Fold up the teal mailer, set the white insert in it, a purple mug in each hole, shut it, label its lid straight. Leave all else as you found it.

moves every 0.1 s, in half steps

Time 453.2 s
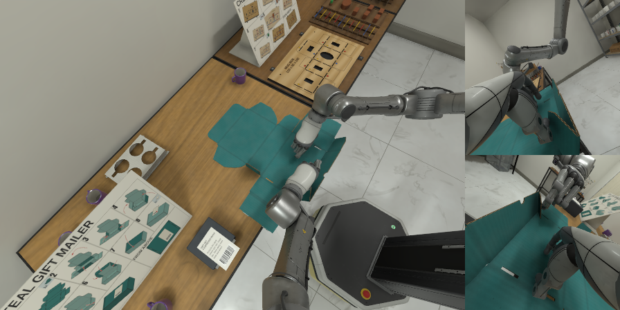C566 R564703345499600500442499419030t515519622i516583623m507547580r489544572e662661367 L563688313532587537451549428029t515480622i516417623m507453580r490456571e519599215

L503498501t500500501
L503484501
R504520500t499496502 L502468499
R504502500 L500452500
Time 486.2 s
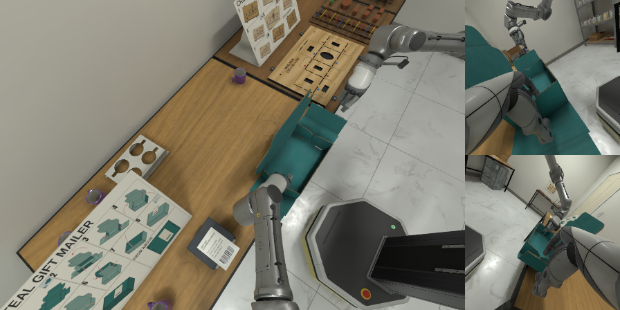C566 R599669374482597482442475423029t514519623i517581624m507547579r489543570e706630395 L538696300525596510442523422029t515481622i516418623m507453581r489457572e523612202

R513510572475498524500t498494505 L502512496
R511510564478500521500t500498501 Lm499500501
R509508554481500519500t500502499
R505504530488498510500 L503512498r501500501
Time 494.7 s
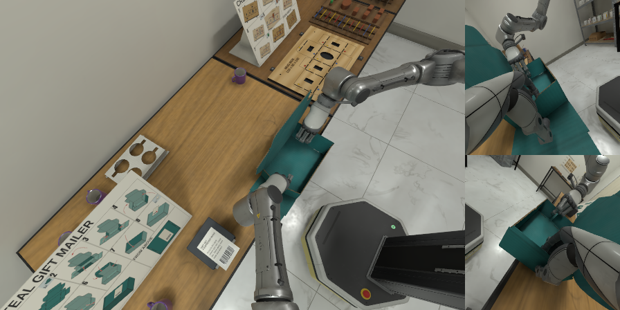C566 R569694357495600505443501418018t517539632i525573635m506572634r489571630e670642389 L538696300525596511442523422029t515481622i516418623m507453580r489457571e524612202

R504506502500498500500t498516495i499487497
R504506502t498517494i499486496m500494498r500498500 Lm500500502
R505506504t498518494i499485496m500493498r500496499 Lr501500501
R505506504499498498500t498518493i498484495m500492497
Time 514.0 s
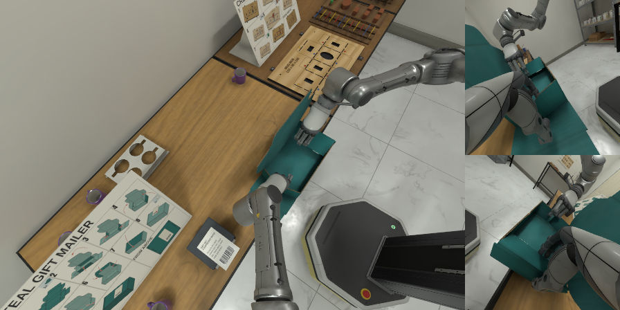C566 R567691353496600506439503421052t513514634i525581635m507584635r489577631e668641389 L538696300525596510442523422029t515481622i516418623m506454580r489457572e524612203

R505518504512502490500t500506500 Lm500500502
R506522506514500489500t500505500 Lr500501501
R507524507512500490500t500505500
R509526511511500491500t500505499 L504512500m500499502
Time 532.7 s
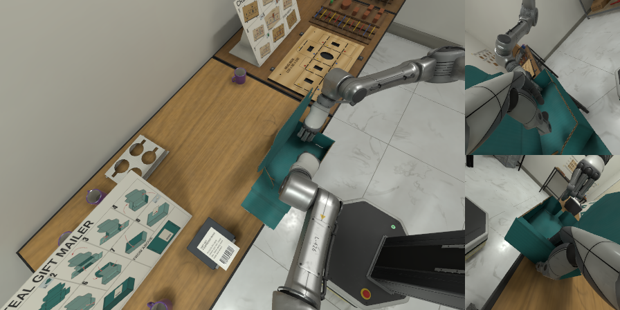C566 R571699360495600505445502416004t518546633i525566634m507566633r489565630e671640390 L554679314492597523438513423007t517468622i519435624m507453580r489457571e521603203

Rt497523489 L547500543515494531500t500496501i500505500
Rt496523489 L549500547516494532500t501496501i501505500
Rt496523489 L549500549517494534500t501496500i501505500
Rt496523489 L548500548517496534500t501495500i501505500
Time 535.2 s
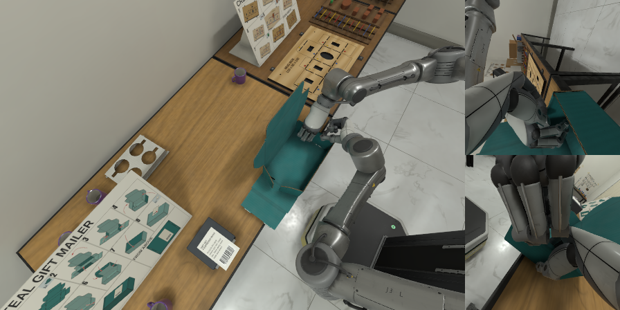C566 R571699360495600505445502416004t518546633i525566635m506566633r489565630e671640390 L581684354444571543439500421000t519457620i520447621m507452572r489455564e550651239

Rt492522490m500494498 Lt504481493i504515489m500500497r500499497e508514490
Rt492522490r500497499 Lt504482493m500499497r500499498
Rt492522490 Li504514490r500499498
Rt492522490 Lt503483493i504513490
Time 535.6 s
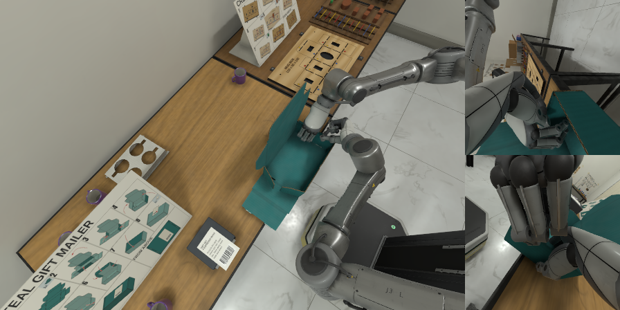C566 R571699360495600505445502416004t518546632i525566635m506566634r489565630e671640390 L581685354444571543439500421000t519458619i520448620m507451568r489454561e550652239

Rt492522490m500494497 Li504512490
Rt492522490 Lt503484494
Rt492522490 Li504511491
Rt492522490 Lt503485495i504510492
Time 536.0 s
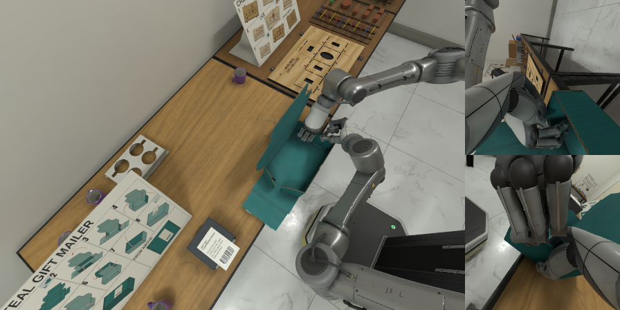C566 R571699360495600505445502416004t518546632i525566635m506566633r489565630e671640390 L581685354444571542439500421000t519458618i521447619m507451568r489454561e550652239

Rt492522490 Lt503486495
Rt492522490 Li504510493
Rt492522490 Lt503487495i504509493
Rt492522490 Lt503487496
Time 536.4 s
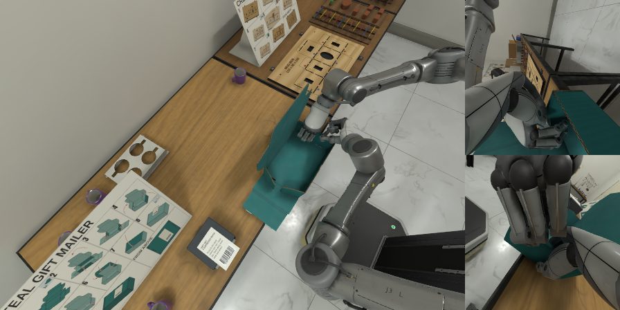C566 R571699360495600505445502416004t518546632i525566635m506566633r489565630e671640390 L581685354444571542439500421000t519458617i521447618m507451568r489454561e550652239

Rt492522490
Rt492522490
Rt492522490
Rt492522490
Rt492522490
Rt492522490
Rt492522490
Rt492522490
Rt492522490
Rt492522490
Rt492522490
Rt492522490
Rt492522490
Rt492522490
Rt492522490
Rt492522490
Rt492522490
Rt492522490
Rt492522490
Rt492522490
Rt492522490
Rt492522490
Rt492522490
Rt492522490
Rt492522490r500496499
Rt492522490
Rt492522490m500493497
Rt492522490
Rt492522490
Rt492522490
Rt492522490
Rt492522490
Rt492522490
Rt492522490
Rt492522490
Rt492522490
Rt492522490
Rt492522490
Rt492522490
Rt492522490r500496498
Rt492522490
Rt492522490
Rt492522490
Rt492522490r500497499
Rt492522490
Rt492522490
Rt492522490
Rt492522490
Rt492522490
Rt492522490
Rt492522490
Rt492522490i499487495
Rt492522490
Rt492522490
Rt492522490i498487496
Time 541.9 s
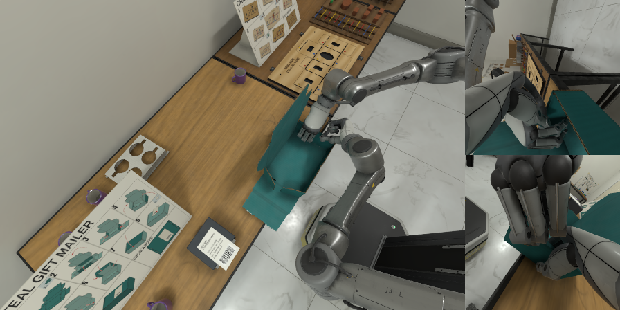C566 R571699360495600505445502416004t518546632i526566635m507566633r489565629e671640390 L581685354444571542439500421000t519458617i521447618m507451568r489454561e550652239

Rt492522490
Rt492522490
Rt492522490
Rt492522490
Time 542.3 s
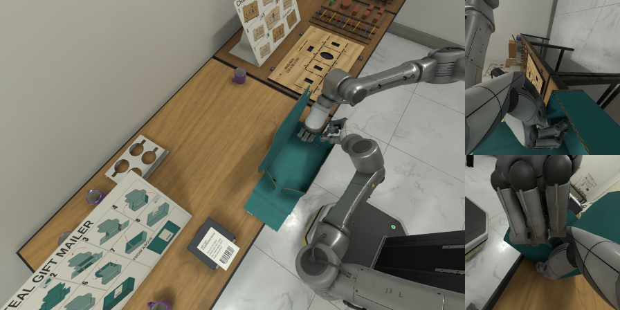C566 R571699360495600505445502416004t518546632i526566635m507566633r489565630e671640390 L581685354444571542439500421000t519458617i521447618m507451568r489454561e550652239

Rt492522490 Lt503485497i504511494
Rt495513495i499492497m500496498r500498499 L500520496t502486497i503510495
R500506500t499502500i500499500m500499500r500499500 L505504492t500499502i500497501m500500502r500501503
Rt500499500i500501500m500501500r500501500 L506482487501498497500t497517505i497477505m500500506r500503507
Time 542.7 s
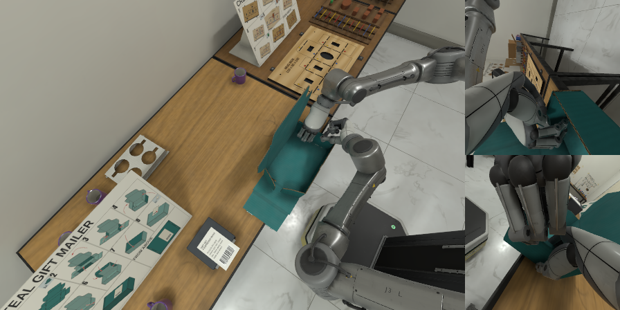C566 R571700360495600505445501416006t518544633i526567635m507566634r489566630e671640390 L581685353445572542439499420000t519458619i520444620m507451570r489454563e550652239

R500502500 L504454476498498494500t496525504i497472504m500501506r500501506
Rt500500499i500501500m500501500r500501500 L494442461494498487500t496523502i497476502m500501509r500501506
Ri500501500m500501500r500501500 L476458449490498478500t498511500i498489500r500501505e452456462
R502494496t499497500i500504500m500504500r500504500 L461476440486496471500i499497500
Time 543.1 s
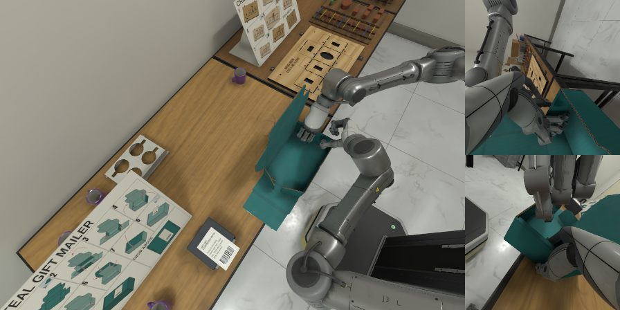C566 R571700360495600505445501416009t517543633i526568635m507568634r489567630e671640390 L578676344454581537441503419032t514482622i516416623m507453579r489457571e543646234

R504476495t498486500i500509500m500508500r500509501 L453484435485496469500
R504456495t497481501i499511500m500511501r500511501 L453486435485498469500
R504440495t498486501i499506500m500507501 L454486437485498469500t500499500
R506432494t499494501i499501500r500503501 L454486437482496469500i500501500
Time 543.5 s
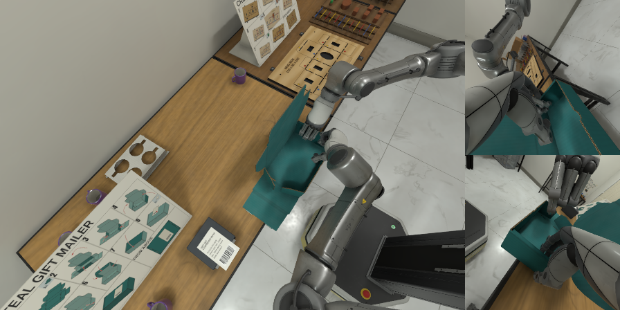C566 R572689359495600505445502416037t515526634i526579635m507579635r489578631e672637393 L569673330473593526444507418031t514482622i516416623m507452580r489457571e533635219

R506428494i499498500m499499500 L454486437482496469500
R497432485r500499500 L453486438484496468500
R478446462499502498500m500498500 L454488437484496468500
R462462441501504497500r500499500 L455486441486496471500
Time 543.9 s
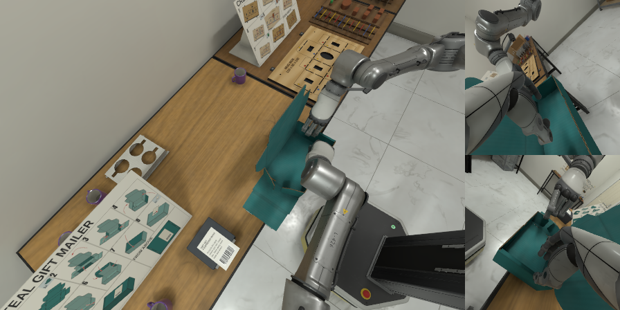C566 R569676354496600505444502417036t514525634i525577635m507577635r489578631e669632395 L560671316494599515448510415030t514482622i516417623m507452580r489457572e526619205

R454476432501506497500 L461488451486498475500
R457486437501506497500 L474492464491498482500
R466492451 L489496483
R478494466500502500500 L500498496498500497500
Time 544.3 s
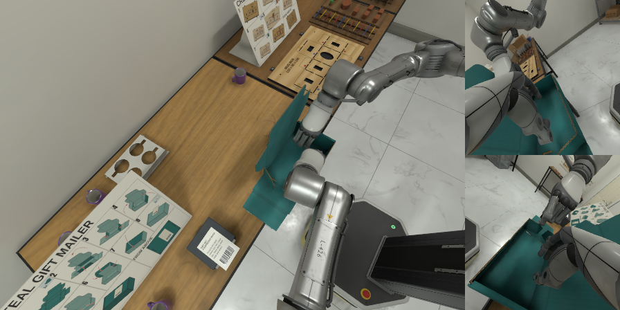C566 R561673341498600506442504419035t514525634i525577635m507577635r489577631e656634391 L556670310505599510450511414030t514482622i516417623m507452580r489457572e524609199

R492496484
hold
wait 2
L502498499
R503500501 L503498498
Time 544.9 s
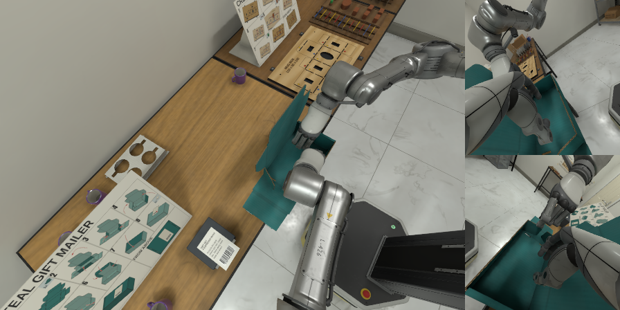C566 R560673340498600506441503419035t514525634i525577635m507577635r489577631e654634390 L556670310505599510450511414030t514482622i516417623m507452580r489457572e523609199

hold
R503500501
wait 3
Rt499497501i500504502m500501501
Rt498488502i501512503m500509502r500492497
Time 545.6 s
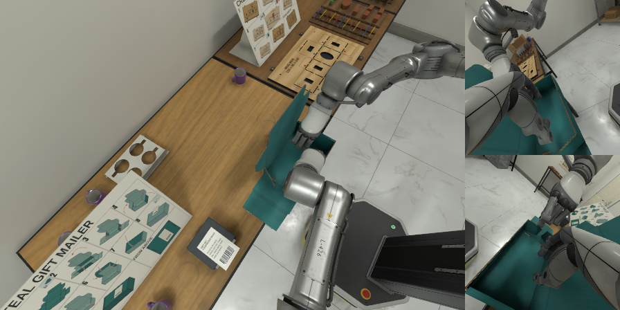C566 R560673341498600506441503419037t514524634i525578636m507577635r489577631e654634390 L556670309505599510450511414030t514482622i516417623m507452580r489457572e523609199

Rt496476501i501525501m500521502r499475480
Rt496474499i501527498m500528500r500468458
Rt497478497i500518498m500525498r501480452
Ri500510498m500515498r501494466
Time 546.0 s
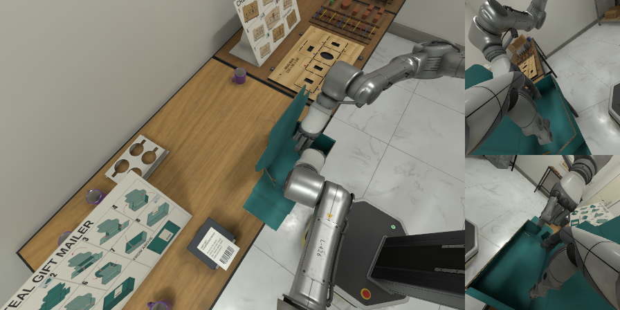C566 R560673341498600506441503419096t510495635i526608636m507606636r489544588e655634390 L556670309505599510450511414030t514482622i516417623m507452580r489457572e523609199

Rr501499487
Rr500499494
hold
Le507524500
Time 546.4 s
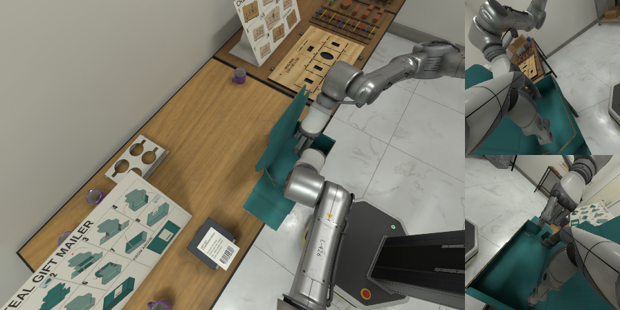C566 R560673341498600506441503419104t509490633i526612635m507613635r489543572e655634390 L556670309505599510450511414030t514482622i516417623m507452580r489457572e523609199

Le521560496
Le532582494
Le538588499
Le544588505
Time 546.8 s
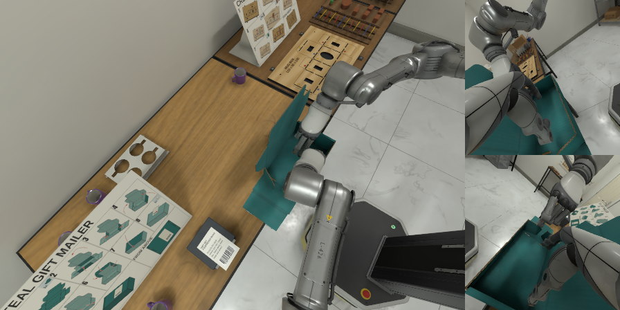C566 R560673340498600506441503419104t509490633i526612635m507613635r489543572e654634390 L556670309506599510450511414030t514482622i516417623m507452580r489457572e530625197

Le550588511
Le554588517
Le546572520
hold
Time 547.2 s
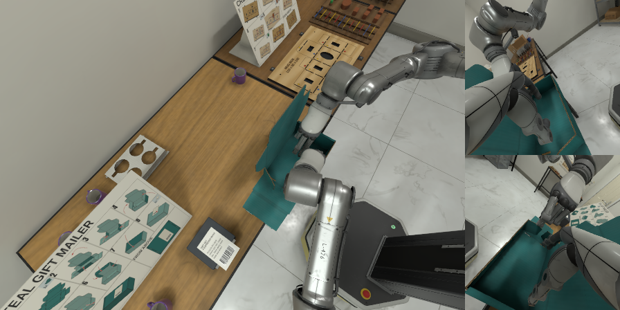C566 R560673341498600506441503419104t509490633i526612635m507613635r489543572e654634390 L556670309506599510450511414030t514482622i516417623m507452580r489457572e541643199

hold
L502500499
hold
Rt500502501m500499500
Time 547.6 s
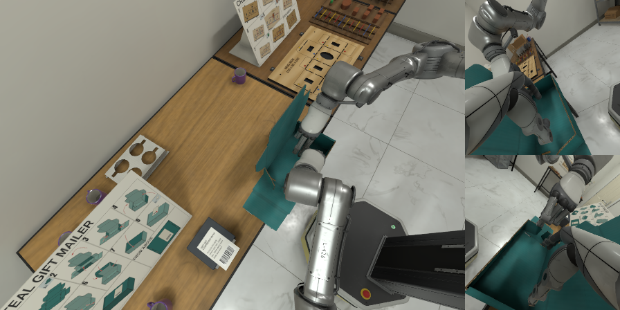C566 R560673341498600506441503419104t509490633i526612635m507613635r489543572e654634390 L556670309505599510450511414030t514482622i516417623m507452580r489457572e541643200

R503504501t501505500i500497500m500496500 L497500499501500502500t501496500i501504500
R503514501t501509500i500493500m500492500 L492502498502500503500t501495500i501505500
R503526501t502510500i500491500m500490500 L486506500504502507500
R503532501i500491500m500490500 L480508499504502509500i500503500
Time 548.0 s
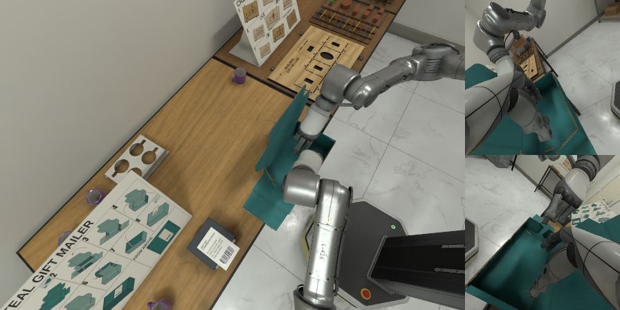C566 R560678341498600506441504419085t510502636i526603635m507603635r489543572e655636389 L553671310502599512449511415023t515477622i517422623m507452580r489457572e541643199

R504534502i500491500m500490500 L476510499505502511500
R504536502t500502499i500490500m500490500 L471512500508504512500t500494499i501508498m500501498r500499498
R504534502t501505500i500490500m500489500 L468512499509504513500t500499500i500500501m500500501r500499500
R504532502t501509500i500489500m500489500 L466514498507504515500t500496500i500503500m499500500r500500499
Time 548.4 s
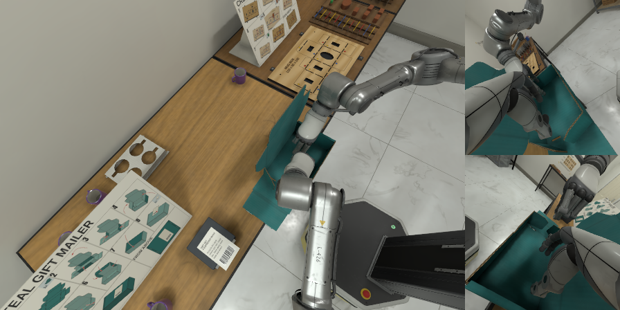C566 R561685342498600506441503419067t511506634i526590635m507589635r489543572e657639388 L546674310493598517446510417018t516474622i517426623m507453580r489456571e541643197

R505532504t502510500i500489500m500490500 L465514497507504515500t500502501i500496501m500500501r500501501
R506530506t502511500i500495500m500495500 L463516498510504515500i500498500
R506526506t501505500i500499500m500500501 L464514500510504515500r500500501e507508493
R506526506t500507499i499495499m500495499r500501498 L466516498507504515500
